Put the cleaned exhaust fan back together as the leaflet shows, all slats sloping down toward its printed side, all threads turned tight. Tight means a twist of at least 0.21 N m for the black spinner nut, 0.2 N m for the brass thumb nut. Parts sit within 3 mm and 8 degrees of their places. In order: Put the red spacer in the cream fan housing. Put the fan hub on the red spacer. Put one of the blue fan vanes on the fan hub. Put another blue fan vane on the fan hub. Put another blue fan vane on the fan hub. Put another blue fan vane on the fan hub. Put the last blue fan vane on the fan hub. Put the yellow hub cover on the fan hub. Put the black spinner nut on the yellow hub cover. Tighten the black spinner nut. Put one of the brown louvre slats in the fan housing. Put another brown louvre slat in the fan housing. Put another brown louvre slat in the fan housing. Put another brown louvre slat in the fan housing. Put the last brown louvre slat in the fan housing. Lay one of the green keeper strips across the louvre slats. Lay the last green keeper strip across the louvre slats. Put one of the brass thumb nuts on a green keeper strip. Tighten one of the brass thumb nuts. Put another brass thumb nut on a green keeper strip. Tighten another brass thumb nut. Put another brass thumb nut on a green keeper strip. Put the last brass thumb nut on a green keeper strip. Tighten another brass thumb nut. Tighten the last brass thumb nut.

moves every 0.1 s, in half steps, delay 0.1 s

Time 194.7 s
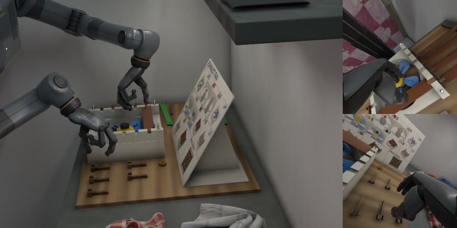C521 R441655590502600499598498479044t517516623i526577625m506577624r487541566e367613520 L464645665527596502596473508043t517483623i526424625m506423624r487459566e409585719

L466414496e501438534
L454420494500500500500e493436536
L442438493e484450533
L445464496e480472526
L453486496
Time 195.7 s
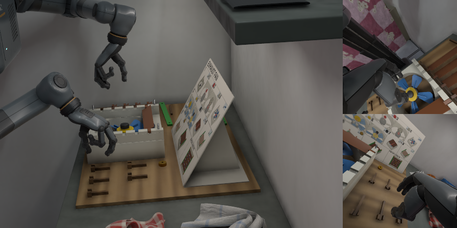C521 R441655590502600499598498479044t517516623i526577625m506577624r487541566e367613520 L447626663528596502596472508043t517483623i526424625m506423624r487459566e405570730

L501500501
L503504503497502500500
L503512506494502497500e484518504
L505518512493502495500e474532504
L505522517492504494500e467536506
L504524526490504492500e457538506
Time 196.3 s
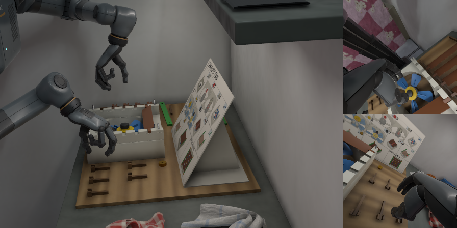C521 R441655590502600499598498479044t517516623i526577625m506577624r487541566e367613520 L448628665529596498595471507043t517483623i526424625m506423624r487459566e402574730

L503530533492502491500e447542507
L501534543492500491500e440544506
L497536554495500491500e432544505
L491538565498500491500e426540505
L484540574500498492500e419536503
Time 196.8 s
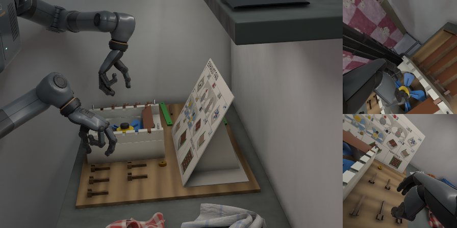C521 R441655590502600499598498479044t517516623i526577625m506577624r487541566e367613520 L449636674536593490593465508043t517483623i526424625m506423624r487459566e387585732

L476538581503498492500e416530500
L469536588507498493500e415522499
L462532589509496495500e419514498
L458528587511496498500e424508496
L455524581513498499500e432504494
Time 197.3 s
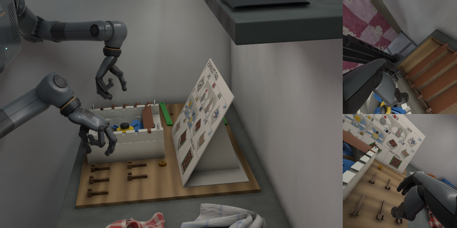C521 R441655590502600499598498479044t517516623i526577625m506577624r487541566e367613520 L441647699542590494590458509043t517483623i526424625m506423624r487459566e360592732

L458518570511498501500e442500493
L463512561511498501500e454498494
L469508547510498502500e466498496
L480504529e479498498
L492500512503500500500e492498500
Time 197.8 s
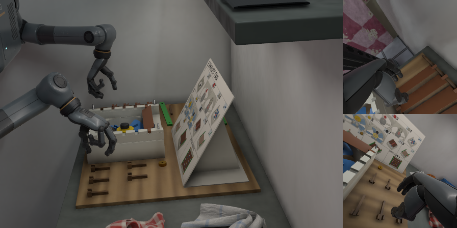C521 R441655590502600499598498479044t517516623i526577625m506577624r487541566e367613520 L432651716542591502590458507043t517483623i526424625m506423624r487459566e349592731

L497500503
hold
hold
L503518500e507492507
L504540502e514486512
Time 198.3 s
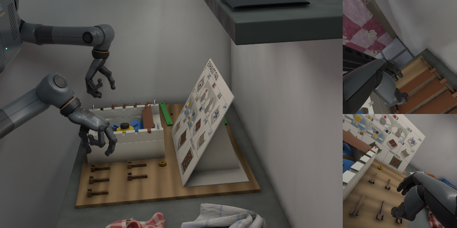C521 R441655590502600499598498479044t517516623i526577625m506577624r487541566e367613520 L431652717542591504590458507043t517483623i526424625m506423624r487459566e348592731

L501558501e511498503
L499568501
L499560499500500500500
L500540500
L499520501
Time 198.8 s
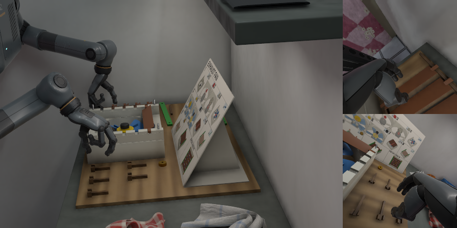C521 R441655590502600499598498479044t517516623i526577625m506577624r487541566e367613520 L431667718542591504591458507043t517483623i526424625m506423624r487459566e350592731

hold
hold
L499500499
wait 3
L504516499499498501500
L510530499497496500500
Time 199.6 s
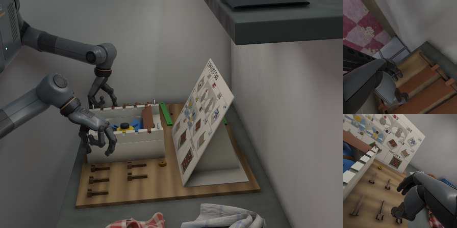C521 R441655590502600499598498479044t517516623i526577625m506577624r487541566e367613520 L431669718542591504591458507043t517483623i526424625m506423624r487459566e350593730

L514534498
L514528501
L508516500
hold
L500504500i500499500
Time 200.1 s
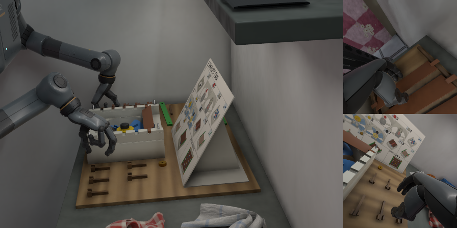C521 R441655590502600499598498479044t517516623i526577625m506577624r487541566e367613520 L434676717541591503591458509043t517483623i526424625m506423624r487459566e354596729

Lt500498500i500502500m500502500
Lt500492500i499508500m500508500
Lt500489500i499511500m500511500
Lt500489500i499510500m500511500
Lt500499500i500499500m500499500
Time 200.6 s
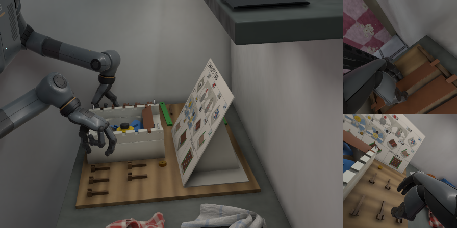C521 R441655590502600499598498479044t517516623i526577625m506577624r487541566e367613520 L434676717541591503591458509033t517479623i526430625m506429625r487459566e354596728

Lt501494499i500498499m500498499r500500498
L499502499499500501500i500498499m500499498r500500497
L500502500t501490498i500504499m500505499
Lr500500497
Lr500500497
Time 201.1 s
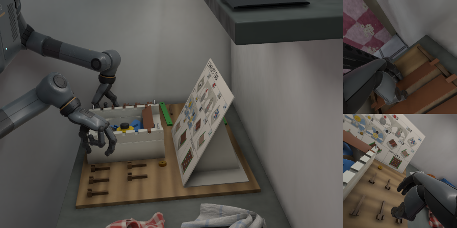C521 R441655590502600499598498479044t517516623i526577625m506577624r487541566e367613520 L434676717541591503591458509030t517477623i526431624m506430624r487459564e354596729

Li500502500
Lr500500497
L499500501
L499498501
L500492500i500502499r500499498
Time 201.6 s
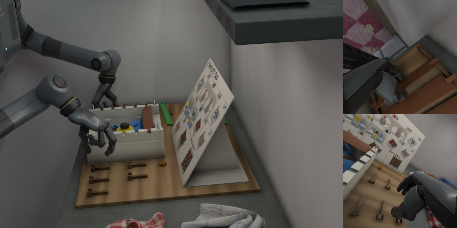C521 R441655590502600499598498479044t517516623i526577625m506577624r487541566e367613520 L434676717541591503591459509020t517471622i525434624m506434624r487459559e354596729

L499484499t500498500i500502500m500502500r500499498
L499464499t500498500i500502500r500499498
L500440500t499501502i500501501m500501501r500501509e491486508
L501412499t499502501i500498501
L504404499t499503501i500499501
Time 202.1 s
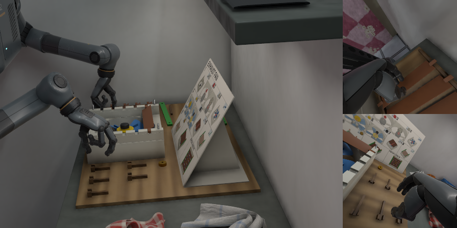C521 R441655590502600499598498479044t517516623i526577625m506577624r487541566e367613520 L433668717541591503591459509015t517468622i525436624m506436624r487459559e353594730

L504442499t500499500i500501500m500501500e502476517
Lt501494499i500503499m500503499r500500498
Lt500500501i500501500m500501500r500501500
Lt500501500m500499500r500500501
hold
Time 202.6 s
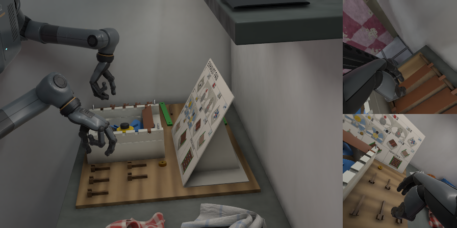C521 R441655590502600499598498479044t517516623i526577625m506577624r487541566e367613520 L434655717541591503591459509013t517467623i525437624m506438624r487460565e353589733

L492502500500498500500t500507500i501494500m500493500
L479506500500494500500t500512500i501489500m500489500
L476524500500494500500t500513500i501488500m500488500
L484550501500496500500
L496560501
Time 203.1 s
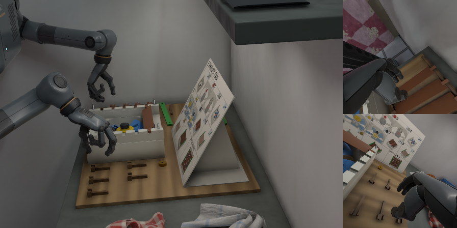C521 R441655590502600499598498479044t517516623i526577625m506577624r487541566e367613520 L431658717541591504590459512035t517479623i526427625m506427624r487460567e350589733

L500554500
L501536499
hold
hold
hold
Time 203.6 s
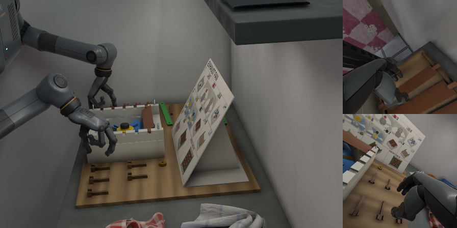C521 R441655590502600499598498479044t517516623i526577625m506577624r487541566e367613520 L430669717541591504590459512043t517483623i526424625m506423624r487459567e351593731

hold
hold
hold
hold
L506516500
L513530502
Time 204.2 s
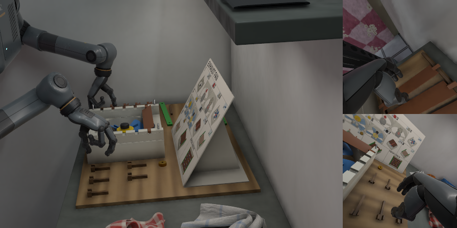C521 R441655590502600499598498479044t517516623i526577625m506577624r487541566e367613520 L430669717541591504590459512043t517483623i526424625m506423624r487459567e350592731

L515532502
L513528502
L507516502
hold
L500504500t500496500i500502500m500502500
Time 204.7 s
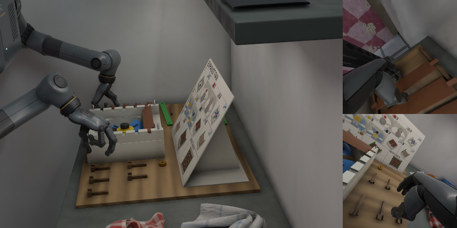C521 R441655590502600499598498479044t517516623i526577625m506577624r487541566e367613520 L433676718541591505590459512043t517483623i526424624m506423624r487459567e354596729

Lt500491500i499508500m500508500
Lt500488500i499511500m500511500
Lt500496500i500505500m500505500
Li500499499m500498499r500500499
Lt501492498i500499499m500499499r500500497
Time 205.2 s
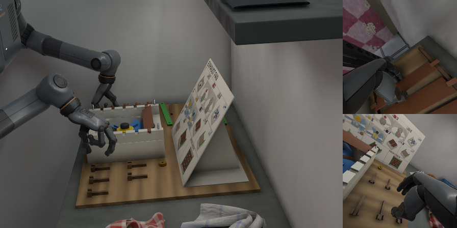C521 R441655590502600499598498479044t517516623i526577625m506577624r487541566e367613520 L433676718541591504590459512032t516479624i526430625m506430625r487459567e354596729

hold
Lt501492499i500504500m500504500r500500497
Lm500504499r500500497
Lr500500497
Lr500500497
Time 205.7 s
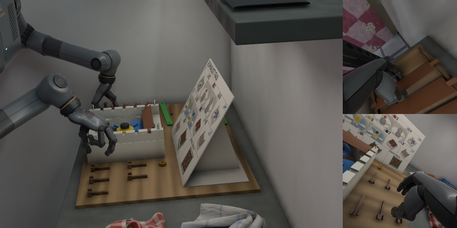C521 R441655590502600499598498479044t517516623i526577625m506577624r487541566e367613520 L433676718541591504590458512032t517477623i526429625m506429624r487459563e354596729

L500502500t500494499r500500497
Lt500493499
L500500500r500499497
L500498500
L500498500
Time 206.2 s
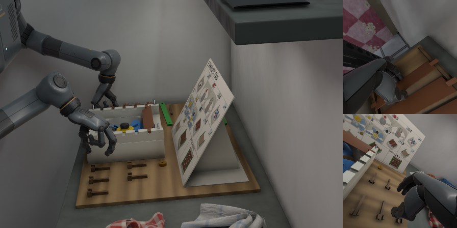C521 R441655590502600499598498479044t517516623i526577625m506577624r487541566e367613520 L433676718541591505590458512029t516476624i526431625m506429624r487459559e354595729

L500494500t501493498i500503499m500505499r500499499
L500492500e496502498
L500488500e496502498
L500486500
L500490500
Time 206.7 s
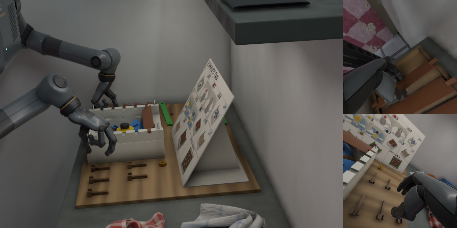C521 R441655590502600499598498479044t517516623i526577625m506577624r487541566e367613520 L433674718541591504590459512028t517475623i526431624m506429625r486458557e354596729

hold
hold
hold
hold
L500474500
L500444500
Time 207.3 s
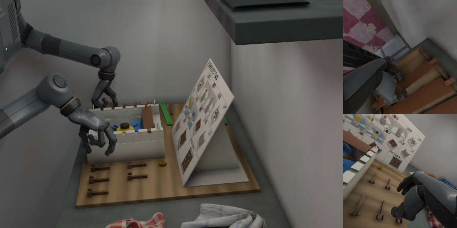C521 R441655590502600499598498479044t517516623i526577625m506577624r487541566e367613520 L433672718541591504590459512028t517475623i526431624m506429625r486458557e354595729

L499414499t501494499m500506498
L502396493
L505390476e510452529
L509396454e529436535
L516422423498502504500e554454527
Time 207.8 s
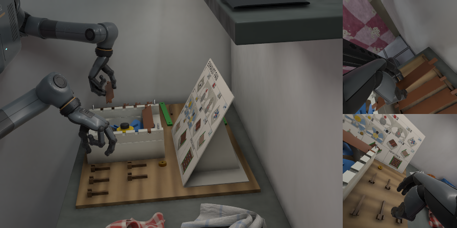C521 R441655590502600498598498479044t517516623i526577625m506577624r487541566e367613520 L434647714542591505590458512028t517475623i526431624m506429624r486458557e353586735

L522454399497502506500e575484511
L531478388497502506500e591502499
L538494387498504504500e601518484
L545504389498504504500e607524472
L552504391497502506500e614516464
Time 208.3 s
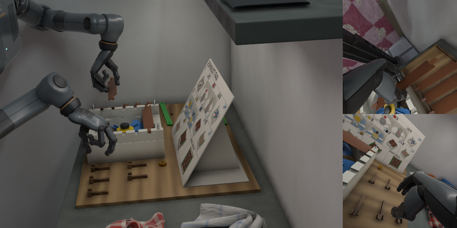C521 R441655590502600498598498479044t517516623i526577625m506577624r487541566e367613520 L441638687538593503592462510028t517475623i525431624m506429624r486458557e373582737

L560506397497502506500e615504457
L564512401e607508446
L565530411497502503500
L559546428497502503500
L543550450499502501500
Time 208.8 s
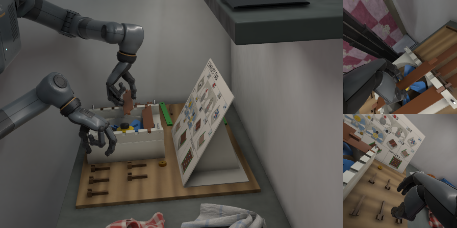C521 R441655590502600498598498479044t517516623i526577625m506577624r487541566e367613520 L458643661533594501594467508028t517475623i525431624m506429624r486458557e402587723

L527542470
L512524489
L501508499
hold
L500500500
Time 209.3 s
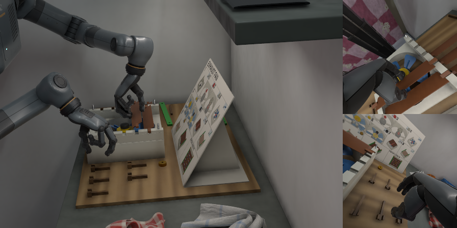C521 R441655590502600499598498479044t517516623i526577625m506577624r487541566e367613520 L463650655533594501594467508028t517475623i525431624m506429624r486458557e409591715

hold
hold
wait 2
L499508501500502506500
L499516501501504510500
L501520501
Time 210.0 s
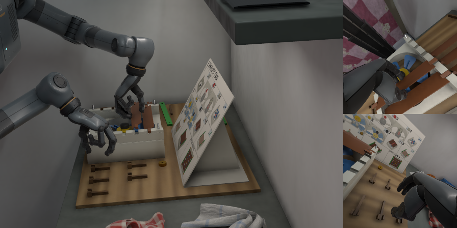C521 R441655590502600498598498479044t517516623i526577625m506577624r487541566e367613520 L463652655531595501595469507028t517475623i525431624m506429624r486458557e409591714

L500522500t499494499i500502500m500507498
L499516501
Lt500493499i500503500m500504499
L500500500
hold
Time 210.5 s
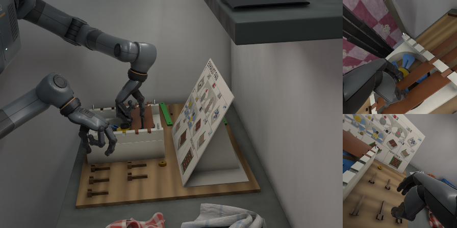C521 R441655590502600499598498479044t517516623i526577625m506577624r487541566e367613520 L463655655529596501595471506028t517475623i525432625m506429625r486458557e410592713

hold
Lt501497499i500501499m500502499
Lt500501500i500501500m500501500
Li500499500m500499500
Lt500502500i500498500m500498500
Lt500502500i500497500m500497500
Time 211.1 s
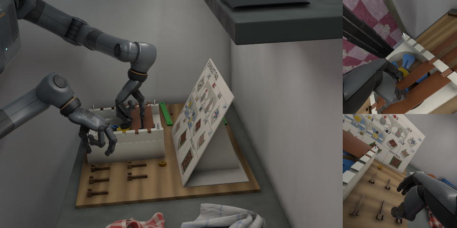C521 R441655590502600499598498479044t517516623i526577625m506577624r487541566e367613520 L463655655529596501595471506029t517476623i525431625m506429625r486458557e410592713

Lt500503500i500496500m500496500
Lt500503500i500496500
hold
Lt500502500i500497500r500501504
Lt500502500r500501505
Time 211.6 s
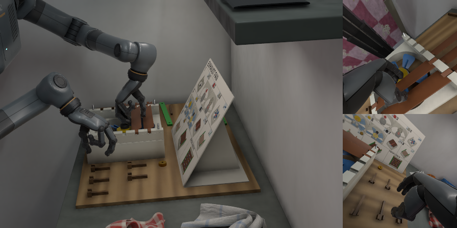C521 R441655590502600499598498479044t517516623i526577625m506577624r487541566e367613520 L463655655529596501595471506037t517479623i526426624m506424625r486458557e410592713

L500498500i500499500r500501505
Lr500501505
L499488501r500501505
L494470503
L491448508
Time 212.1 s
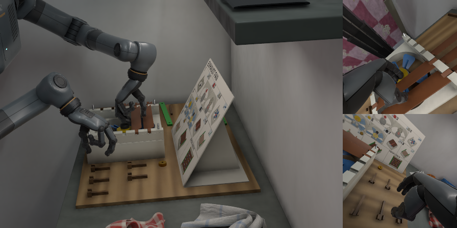C521 R441655590502600499598498479044t517516623i526577625m506577624r487541566e367613520 L463654655529596501595471506040t517481623i526425625m506424625r487460565e410592713

L489428518e504454534
L487434539500498494500t500502500i500498500m500499499e489446550
L478458568502498487500
L472484577502498485500i500499500m500499500
L477494567502498485500
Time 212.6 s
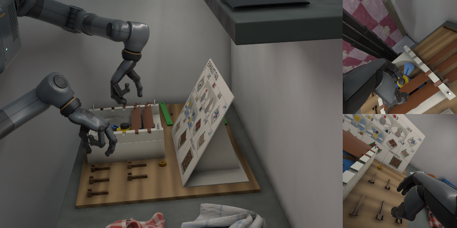C521 R441655590501600499598498479044t517516623i526577625m506577624r487541566e367613520 L459640664534594502594466507042t517482623i526423625m506424624r487460566e405582724

L485498543502500490500
L495500518
hold
hold
hold
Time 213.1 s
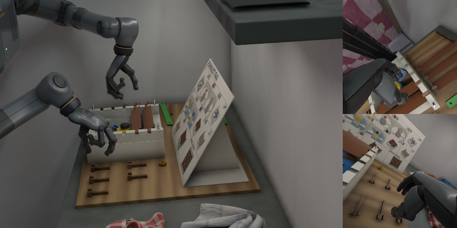C521 R441655590502600499598498479044t517516623i526577625m506577624r487541566e367613520 L456639674541591503591459507043t517483623i526423625m506423625r487460566e396578732

L499500501
L500500506499500499500e493506501
L502500514497502497500e480516502
L503502527496504498500e466526504
L501504543496504498500e457530504
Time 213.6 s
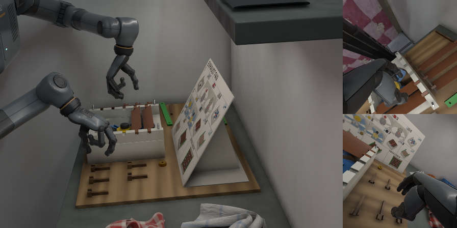C521 R441655590502600499598498479044t517516623i526577625m506577624r487541566e367613520 L456639675542591501591458507043t517483623i526423625m506423625r487460566e394579732

L496504558497502497500e446534503
L491506576497502497500e435538503
L482508590500500497500e426536502
L471508596e425528501
L463506599504498502500e428522498
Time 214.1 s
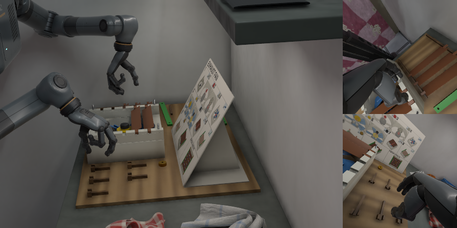C521 R441655590502600499598498479044t517516623i526577625m506577624r487541566e367613520 L455640693544590497590456506043t517483623i526423625m506423625r487460566e379589733

L459506594506496503500e434516495
L459504583506496503500e442510496
L466502564506496503500e458506498
L477502537506498503500e476504497
L489500515
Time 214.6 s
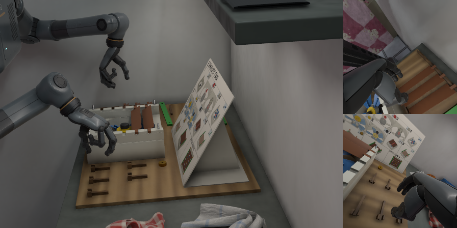C521 R441655590502600499598498479044t517516623i526577625m506577624r487541566e367613520 L444642717542591501590458508043t517483623i526423625m506423625r487460566e362592732

hold
L501500499
hold
hold
L500498500
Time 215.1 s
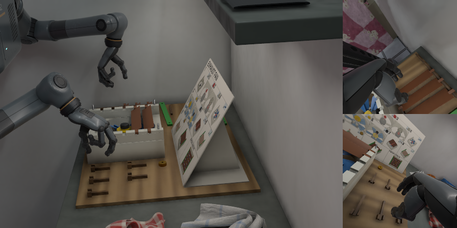C521 R441655590502600499598498479044t517516623i526577625m506577624r487541566e367613520 L443642718541591503591459507043t517483623i526423625m506423625r487460566e360593732

Le501486510
L501524499e502474517
L500560500e504474516
L500590503e506494503
L500606503
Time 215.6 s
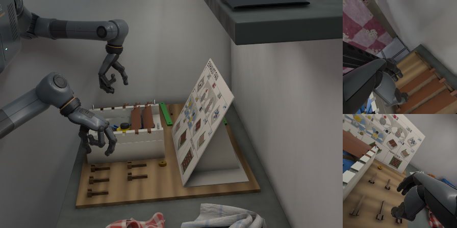C521 R441655590502600499598498479044t517516623i526577625m506577624r487541566e367613520 L443650719541591503591459507043t517483623i526423625m506423625r487460566e361588734

L499596499
L497570497
L499538499
L500512500
hold
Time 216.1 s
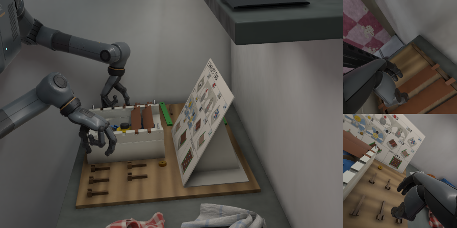C521 R441655590502600499598498479044t517516623i526577625m506577624r487541566e367613520 L443669719541591503591459507043t517483623i526423625m506423625r487460566e363593731

hold
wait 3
L506514500
L511528501497498500500
L514532501
L514528501500500500500
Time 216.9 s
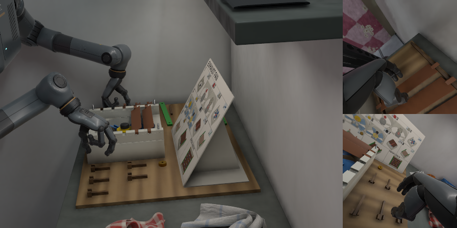C521 R441655590502600499598498479044t517516623i526577625m506577624r487541566e367613520 L444672719541591502591459508043t517483623i526423625m506423625r487460566e364595730

L508518500
hold
hold
Lt500498501i500501501m500503500
Lt500492500i499507500m500508500
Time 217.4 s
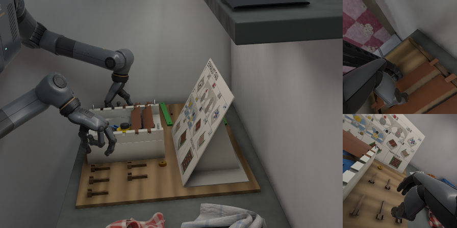C521 R441655590502600499598498479044t517516623i526577625m506577624r487541566e367613520 L446676719541591502591459508042t517483623i526425624m506423625r487460566e366596729

Lt500488500i499511500m500512500
Lt500498500i500503500m500502500
L500500500t501496499m500500499r500500499
Lt501492498i500500499m500500498r500500497
hold
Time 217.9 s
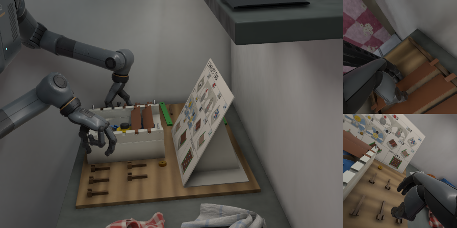C521 R441655590502600499598498479044t517516623i526577625m506577624r487541566e367613520 L446676719541591502591459508034t516479624i526429625m506429625r487460566e366596729

Lt501492499i500504499m500504499r500500497
Lt500495500m500503500r500500497
Lt501494499
Lt501493499m500503500r500500497
Li500501500r500500497
